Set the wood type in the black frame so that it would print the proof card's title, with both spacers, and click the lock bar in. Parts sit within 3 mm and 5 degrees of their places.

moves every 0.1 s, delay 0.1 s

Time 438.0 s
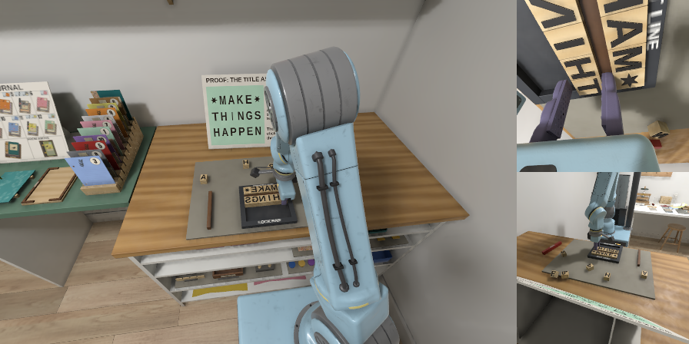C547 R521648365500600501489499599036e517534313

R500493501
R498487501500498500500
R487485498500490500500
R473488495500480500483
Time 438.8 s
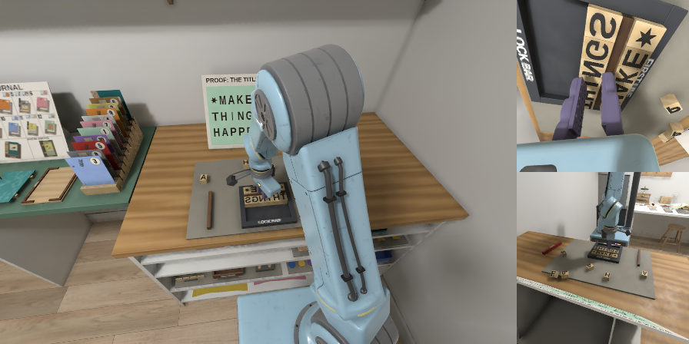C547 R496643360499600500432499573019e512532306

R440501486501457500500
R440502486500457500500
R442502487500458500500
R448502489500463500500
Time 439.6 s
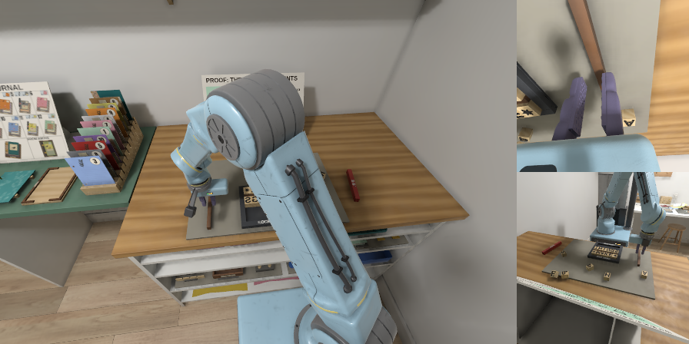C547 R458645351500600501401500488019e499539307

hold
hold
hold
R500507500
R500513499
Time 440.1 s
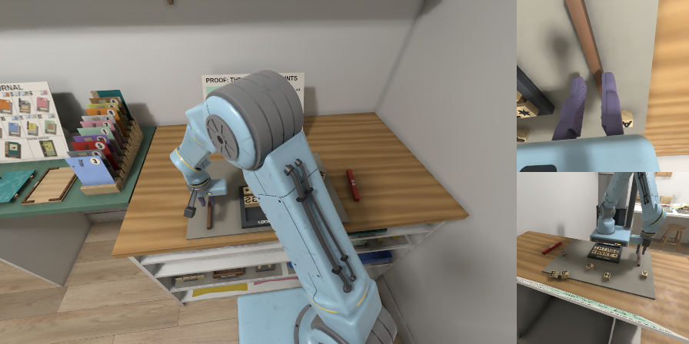C547 R458646351500600501401500488019e499539308

R500515499
R501511500
R502507500
hold
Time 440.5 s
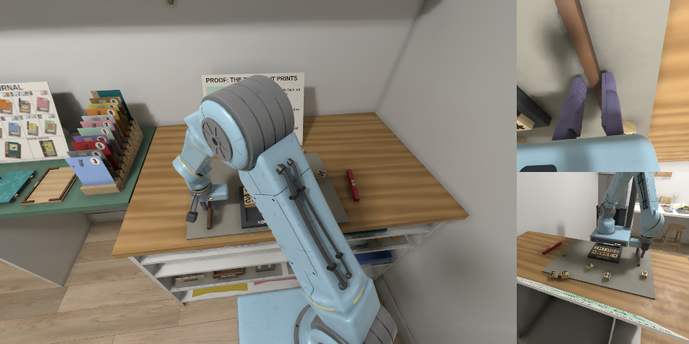C547 R458652351500600501401500488019e497541310

R501500500
R500500500500500500481
R500500500
hold
hold
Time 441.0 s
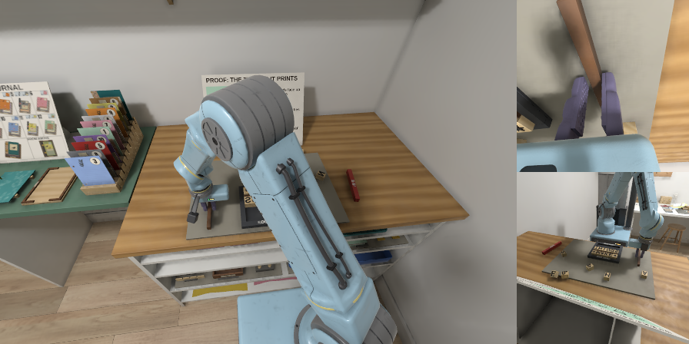C547 R459652351500600501401500488012e497541310

hold
hold
hold
hold
R500494500
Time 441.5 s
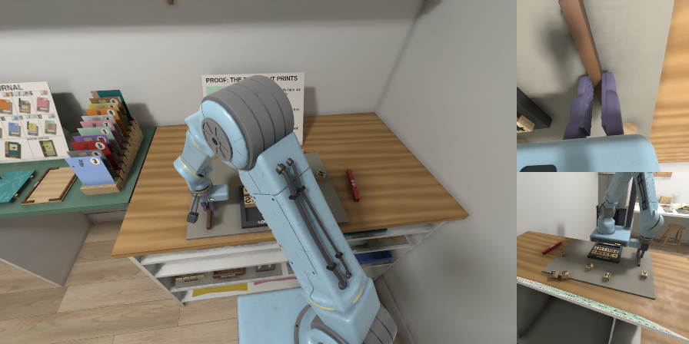C547 R459652351500600501401500488011e497541310

R501487500500501500500
R505476500500505501500
R512470501500511501500
R528478500500525501500
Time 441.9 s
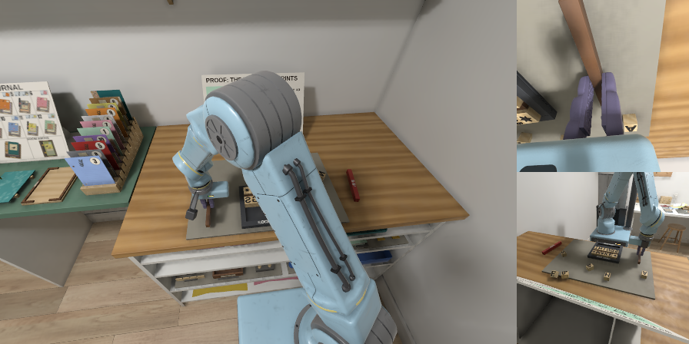C547 R460644351499600501400499494011e502536305

R542490500499538501500
R549496501499544502500
R549499501498545502500
R548500500498546502500
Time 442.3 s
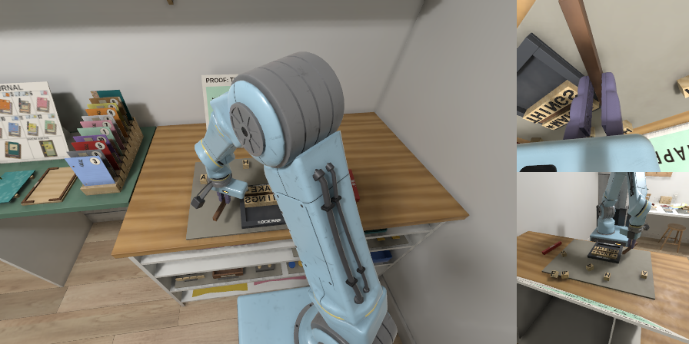C547 R479639351497600501414497550011e511530300

R548500501498545502500
R548501501497544502500
R545502501497541501500
R533506500498530501500
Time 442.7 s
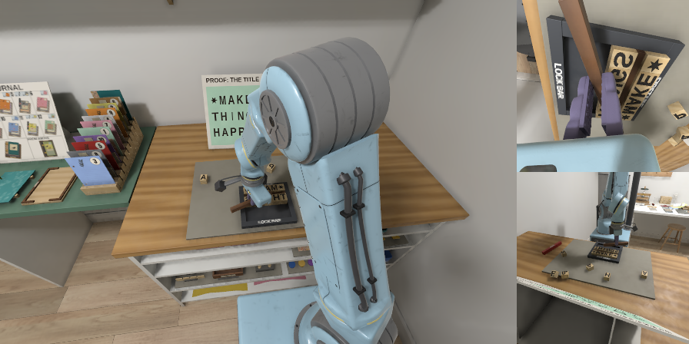C547 R500640352493600500466498594011e518528299

R518509500499516501500
R507507501499507500500
R502502500
hold
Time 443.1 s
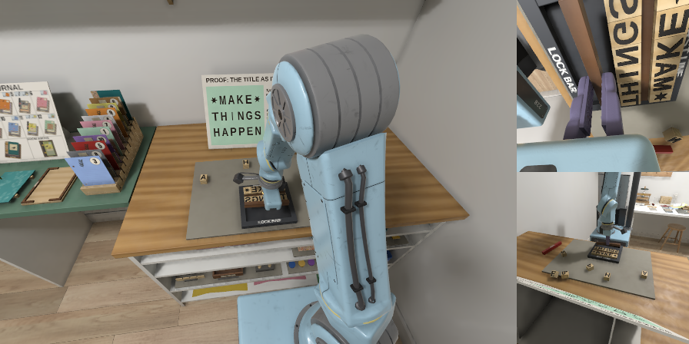C547 R508643352493600500489499599011e518528301

hold
R499504499501500499500
R499509499
R499511500
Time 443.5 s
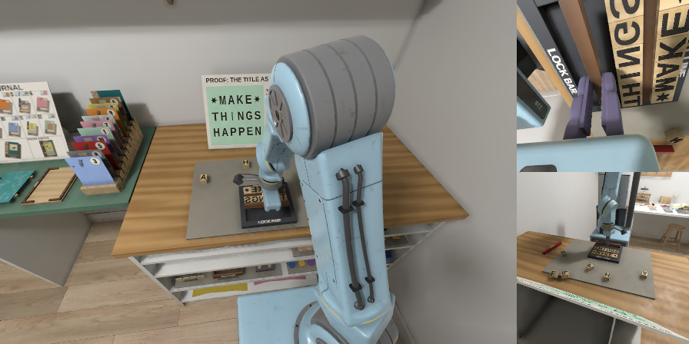C547 R507644352494600501489498599011e517529302

R500510500
R502506500
R504503501
R503502501500500499500
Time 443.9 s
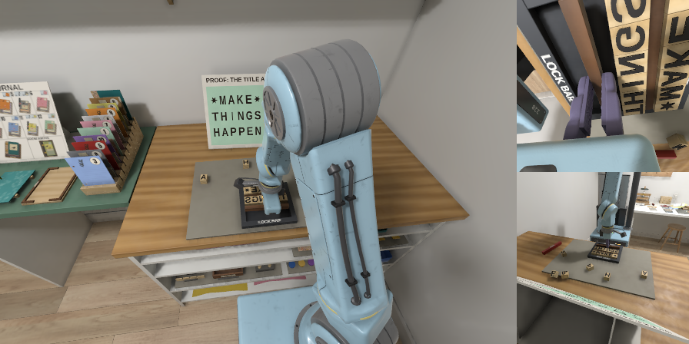C547 R508647352494600501489498599011e516530304

R501503500500500498500
R500504500501500496500
R500505500501500495500
R499505500
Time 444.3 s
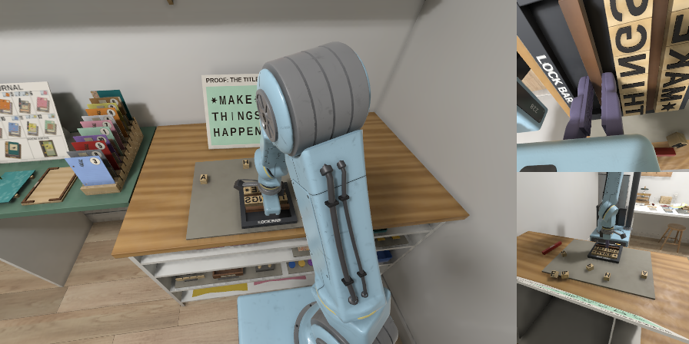C547 R508649352499600502489498599011e513531304

R499504500500500498500
hold
R500501500
hold
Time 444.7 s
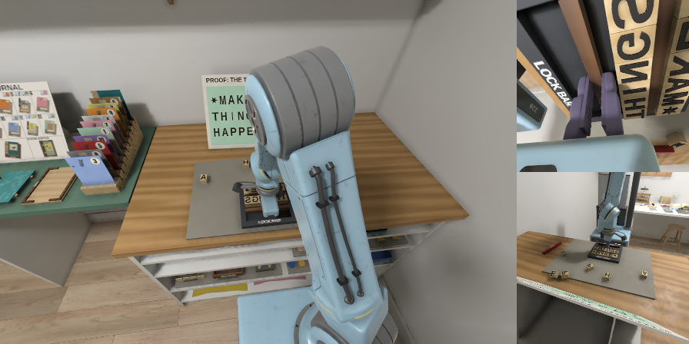C547 R508650352501600502488498599011e511532305

hold
R500500500500500500510
R500500500500500500506
hold
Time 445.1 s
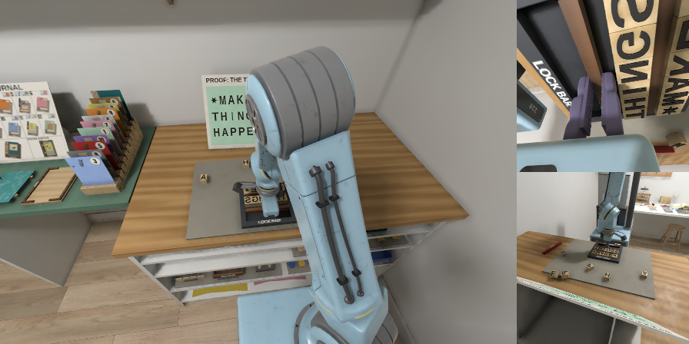C547 R508650352501600502489498599017e511532305

hold
R500499500
R499494500
R499488501500500501500
R499489500
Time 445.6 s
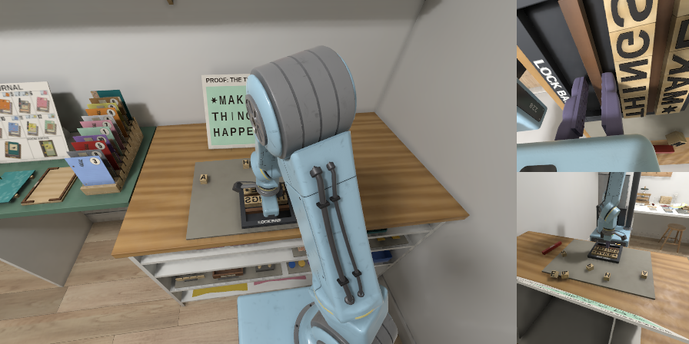C547 R508648352500600502488498599017e513531303

R500494498500500500483
R501498491
R502500484
R502503485
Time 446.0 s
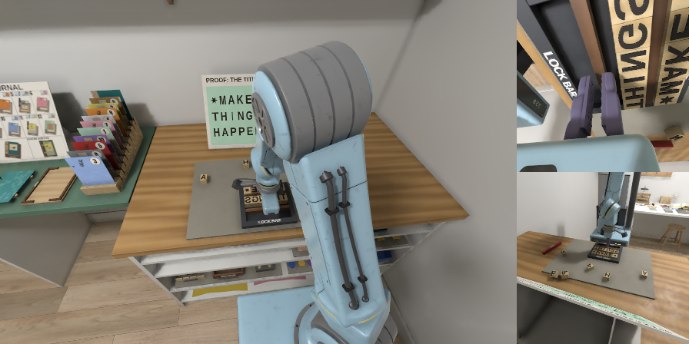C547 R508646349500600502488498599000e514529299

R501505490
R500509495
R500512499
R500511501
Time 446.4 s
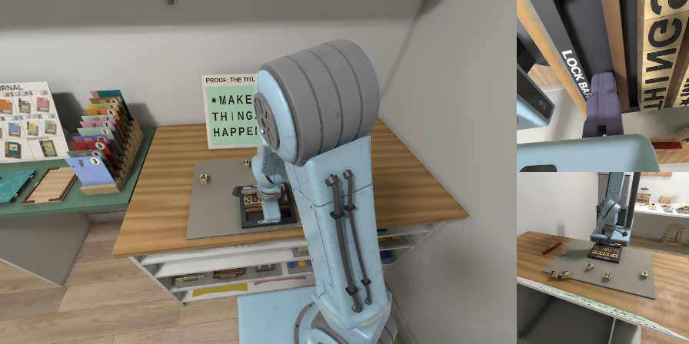C547 R509649345500600502489498599000e513530301

R500507503
R499503507
R498501510
R499500509
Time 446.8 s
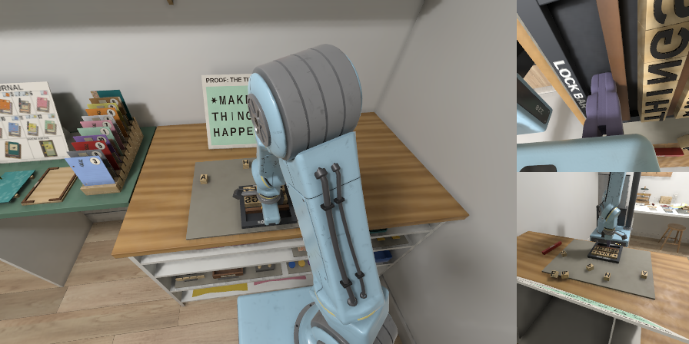C547 R508652348500600502489498599000e512531304

R500500507
R500500504
hold
hold
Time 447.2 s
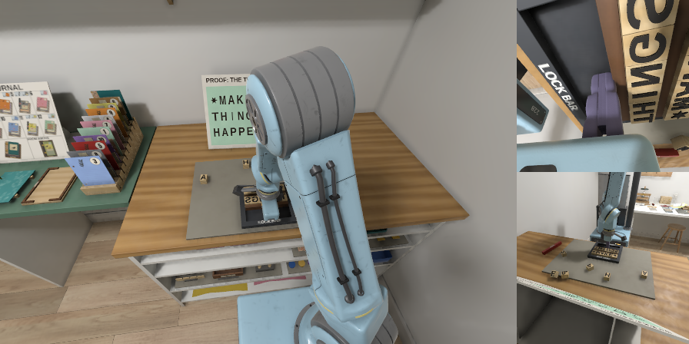C547 R508652350500600502489498599000e511532305

R500494499
R500486497
R503476495500499500500
R507471498500497500537
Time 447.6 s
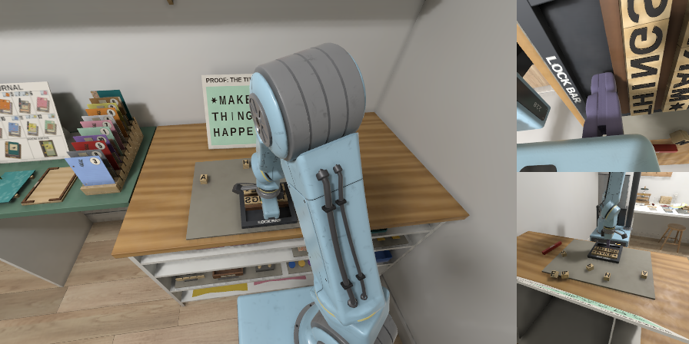C547 R509646349500600502488498599000e514529299

R521477513500489500500
R535487530500481500500
R543496540500478500500
R544499541500477500500
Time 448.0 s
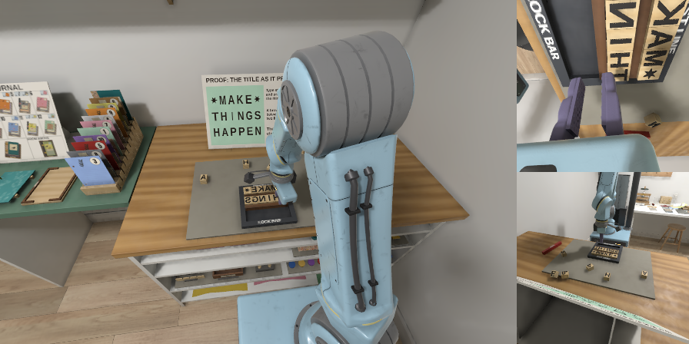C547 R522639360499600502464498593035e522528303

R544500541500477499500
R545500541500477499500
R544501541500477500500
R544501541500477500500
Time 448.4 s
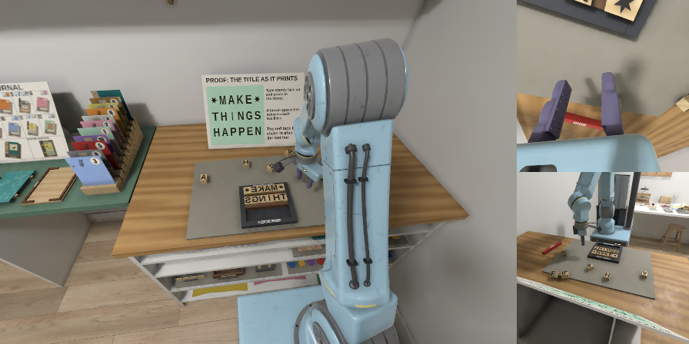C547 R542639378500600501434499575037e532533317

R540503537500479500500
R534506532500482500500
R519511519500489500500
R507513508
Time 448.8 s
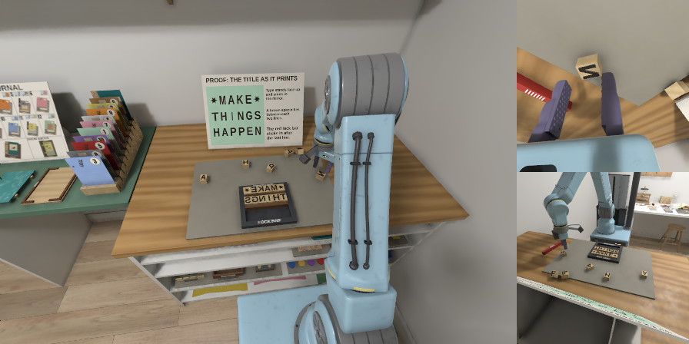C547 R556642391499600500417499555037e540540328

R501509502501499499500
hold
hold
hold
R500506499
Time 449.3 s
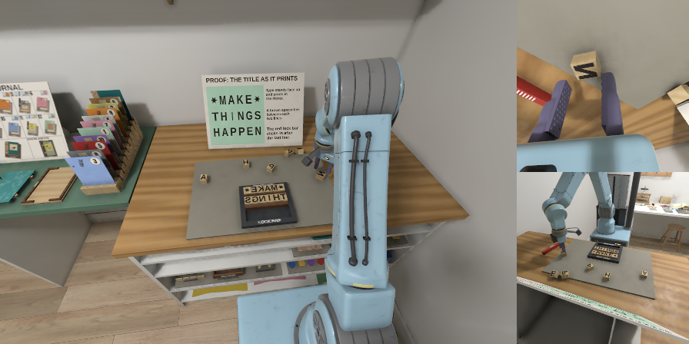C547 R556644391500600501416500555037e540541330

R500511498
R501513498
R501511498
R501507499
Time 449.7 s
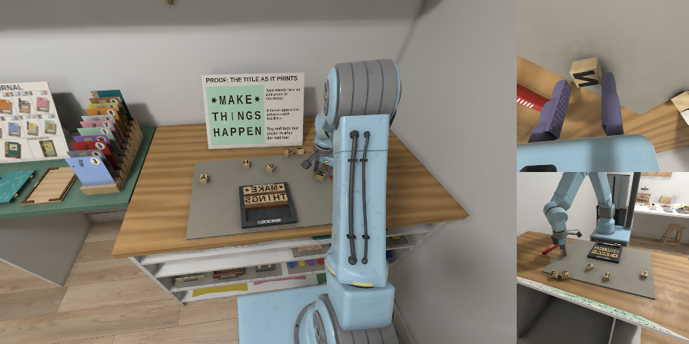C547 R557649391500600501416500555037e541543332

hold
R501500500
R500500500500500501463
hold
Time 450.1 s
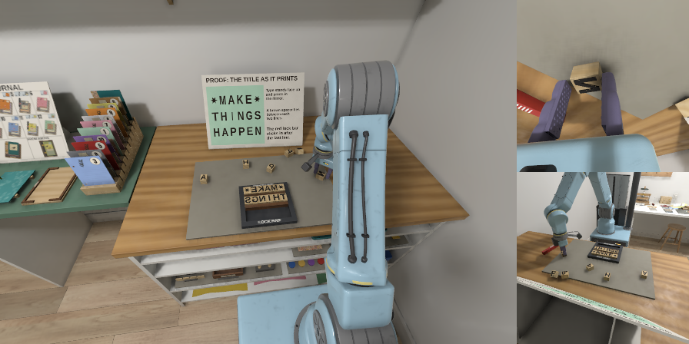C547 R557650391500600501416500555037e541543332

R500499500
hold
hold
hold
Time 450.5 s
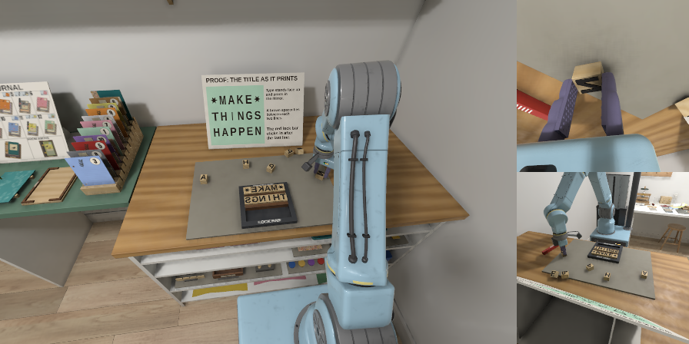C547 R557649391499600501416499555029e541543332

hold
hold
R500495500
R500487499
R497477497500502500500
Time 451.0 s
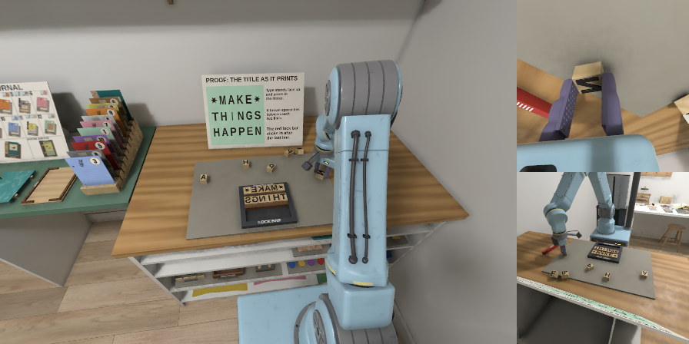C547 R557647390499600501416499555029e541542330

R490471493500504500500
R472478482500511499500
R455489471500518500500
R446497466500520500500
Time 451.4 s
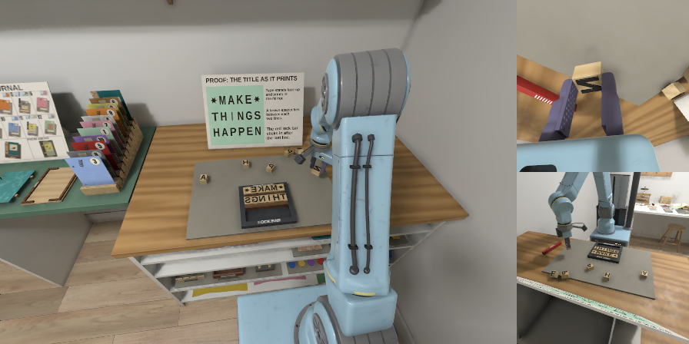C547 R545638383500600502427499568029e534535320

R446499465499521500500
R444500464499522500500
R444500464500523500500
R445500464500522500500
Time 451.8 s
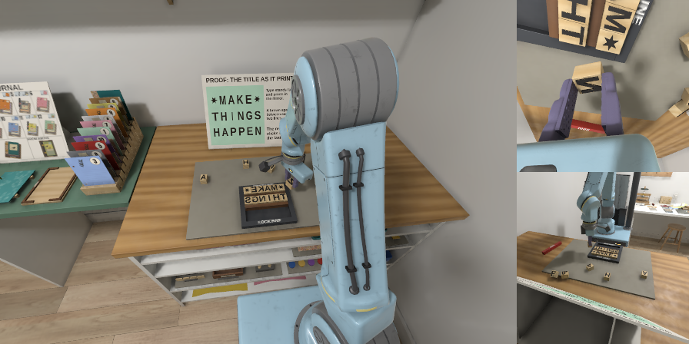C547 R520638367500600502453499588029e522530307

R446500465500522501500
R448501467500521501500
R455502471500518500500
R470506481499512500500
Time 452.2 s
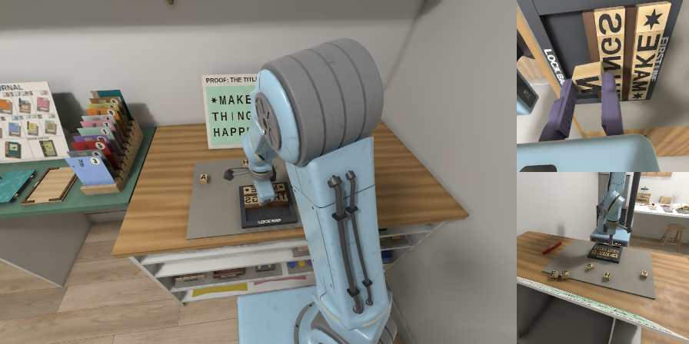C547 R498638352500600502483498598029e512528296

R485509490499506500500
R494507497500503501500
hold
R501500500500500500500
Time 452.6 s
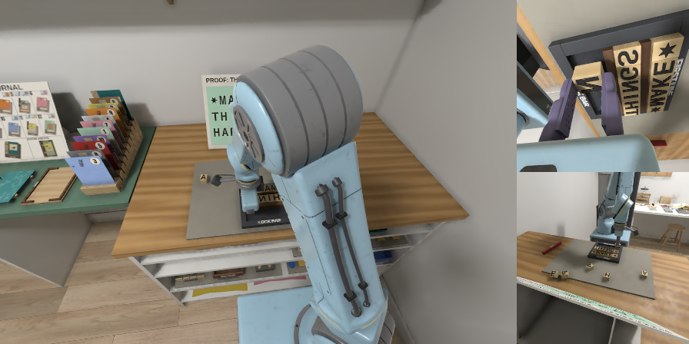C547 R494641350499600502489498599029e509529296

hold
hold
R500503500
R500507500
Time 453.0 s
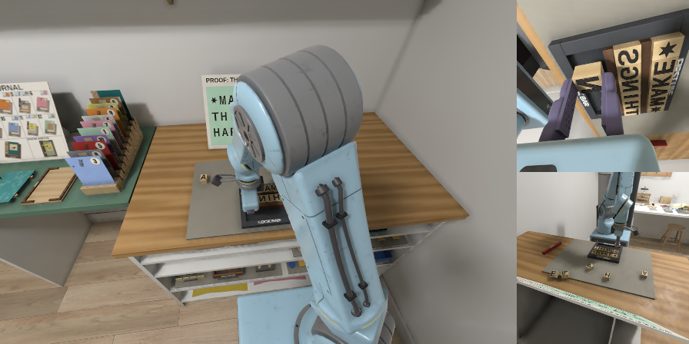C547 R494641350500600501489499599029e509529296

R500511500
R499514501
R498512502
R497509502500499500500
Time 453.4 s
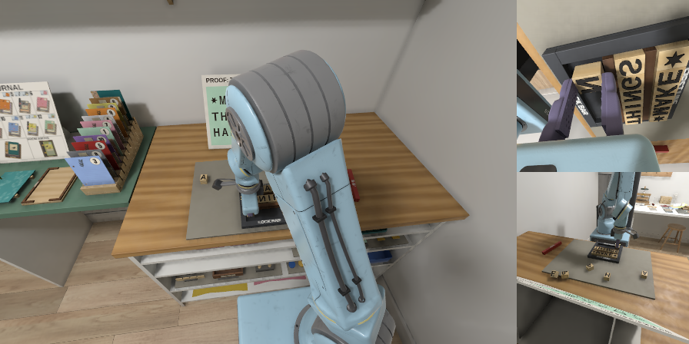C547 R493646350500600501489499599029e506532300

R497506501
R498505501
hold
R499501501500500500510
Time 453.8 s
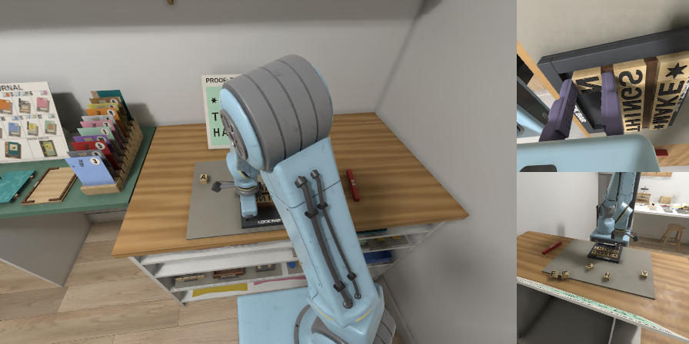C547 R493648351500600501488499599029e505533301

R499501501500500500507
hold
hold
hold
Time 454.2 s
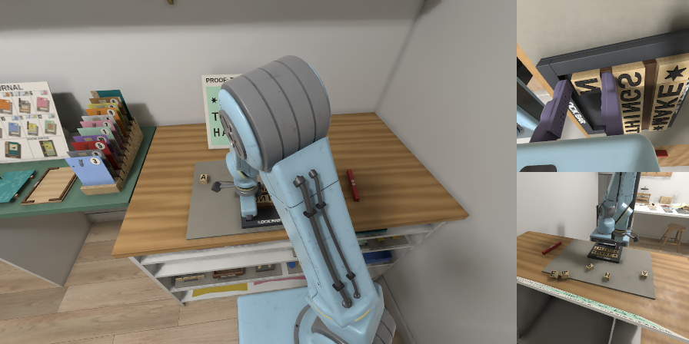C547 R492649351500600501488499599036e505533301

hold
R500493500
R502487502
R508485512499500500500
R514487525498499500503
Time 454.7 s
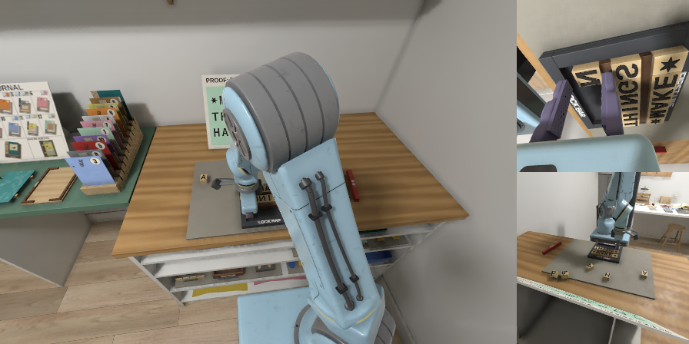C547 R494644353500600501488499599036e507532300

R524494540497498500500
R531500551496498500500
R535502555495498500500
R535502555495498501500
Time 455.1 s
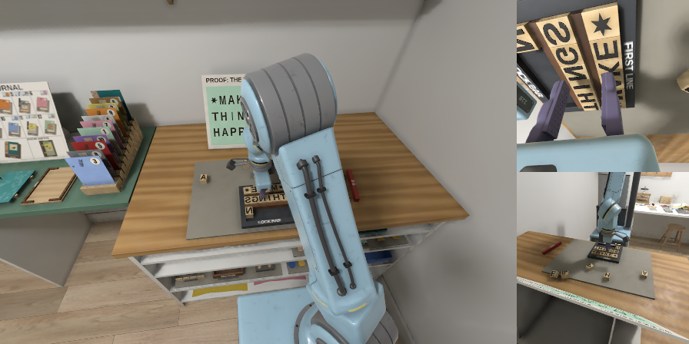C547 R507643374500600494485506599039e511538315

R535502555495498501500
R535502556495498500500
R535502556496498500500
R534503554496498500500
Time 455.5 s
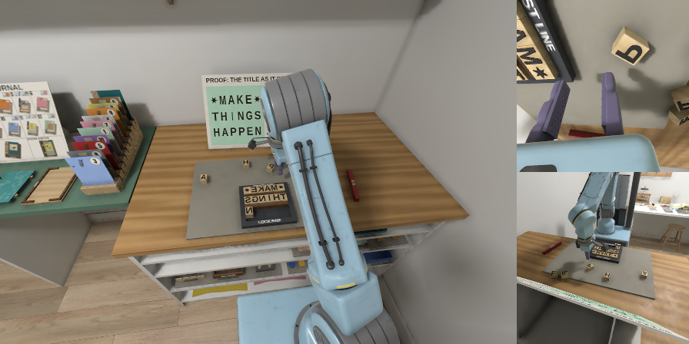C547 R522643398500599487481513597039e517551335

R532502550496498500500
R529502546497498501500
R525502539498498501500
R521502534498499500500
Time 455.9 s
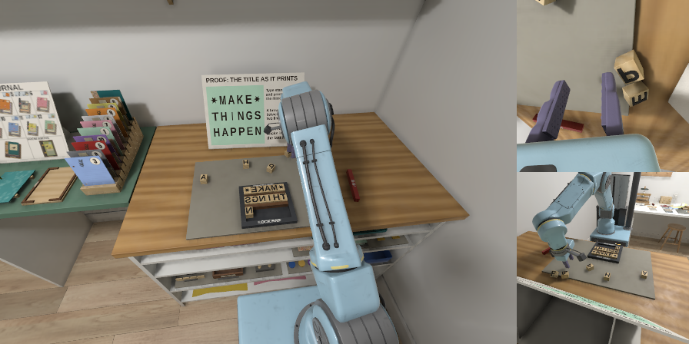C547 R535644418500598481478519596039e527568351

R517502529498499500500
R516501526498499500500
R513504521
R509507514499499500500
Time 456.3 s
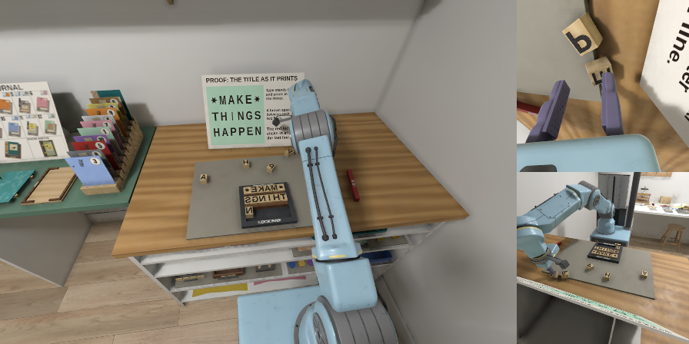C547 R542645430500597477477522595039e535584360

R505505507
hold
hold
hold
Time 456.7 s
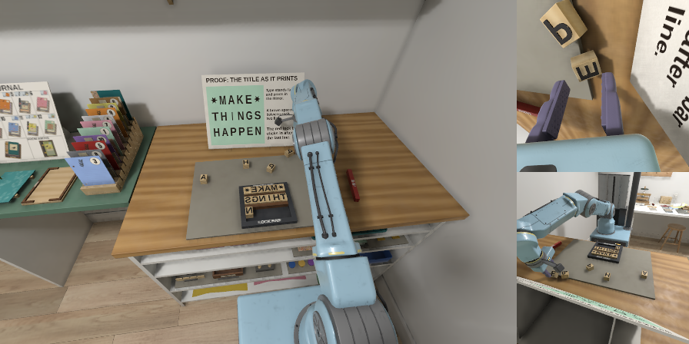C547 R544646431500597477476523594039e537589362

R499504500
R499508499500501500500
R499512497
R500512496500501501500
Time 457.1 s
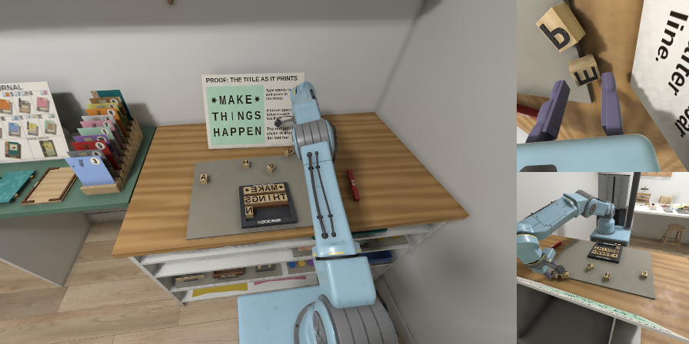C547 R543650431500597477477523595039e536589362

R500510497
R500507498
R500504498
R500501498
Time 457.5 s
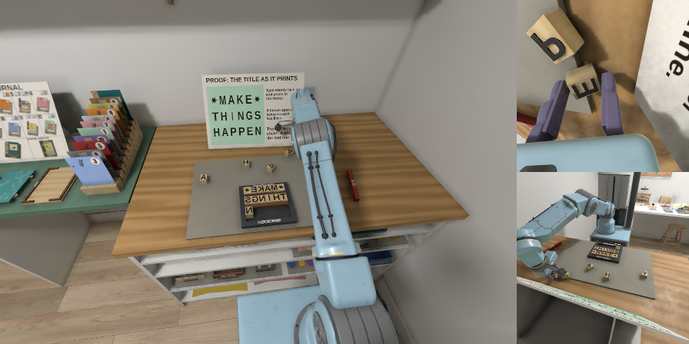C547 R543653430499597477477522595039e536588362

hold
hold
hold
R500500500500500500461
hold
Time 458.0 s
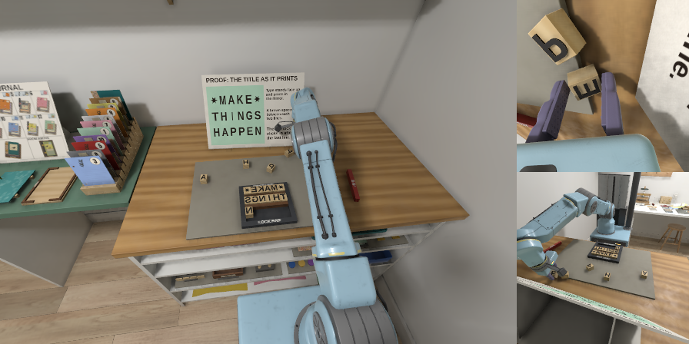C547 R543653429499597477477522595038e535587362

hold
hold
hold
hold
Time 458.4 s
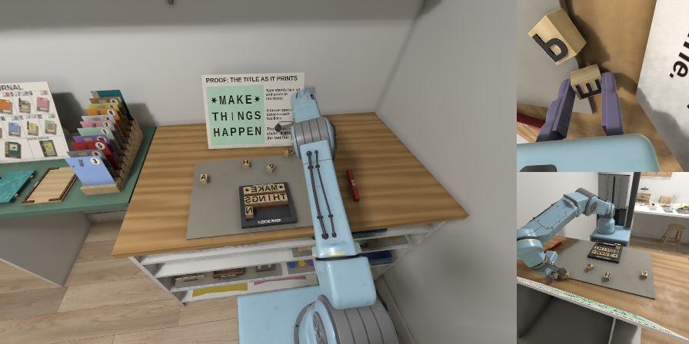C547 R543653429499597477477522595031e535587362

hold
hold
R500495500
R500489499501500500500
R501479495505500500500
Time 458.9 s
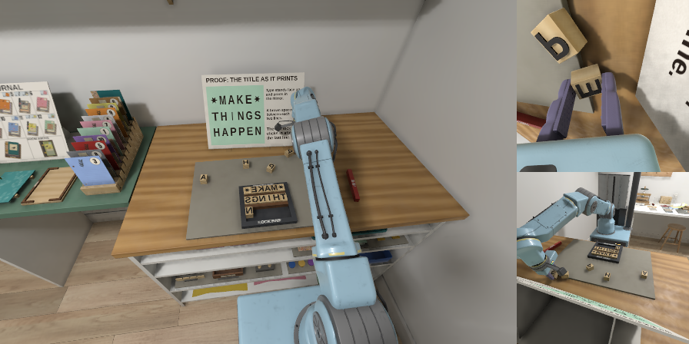C547 R543651429499597477477522595030e535586361

R501474489509500500500
R501481485512500501500
R502494483514500502500
R502500482515500502500
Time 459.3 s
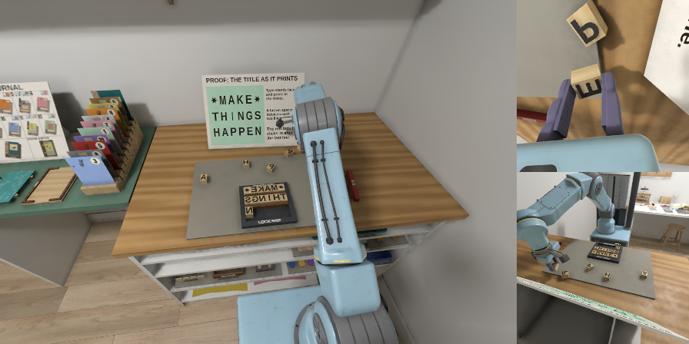C547 R544644423497600495477505597030e533565350

R501499482515500501500
R502499483514501501500e495470475
R502501483514501502500e495475477
R502506486511500501500
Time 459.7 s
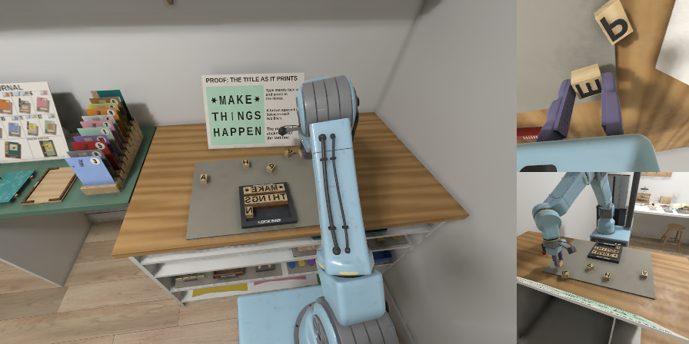C547 R545644416495598517478482596030e531551339

R502510490508500500500
R501507495
hold
hold
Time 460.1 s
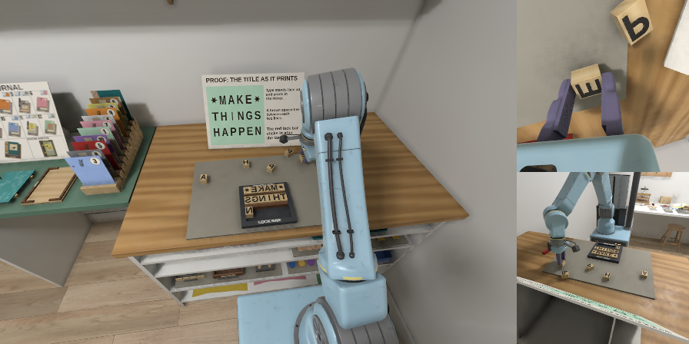C547 R546646413495597524478475594030e532548337

R500505501497500500500
R500510500495500499500
R500509500496500499500
R500505500
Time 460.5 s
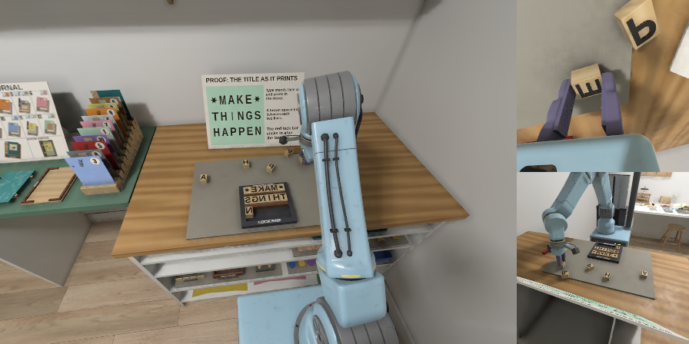C547 R546649413496598519478480596030e531551339

R500503500
R500503500500500500510
R500501500500500500508
hold
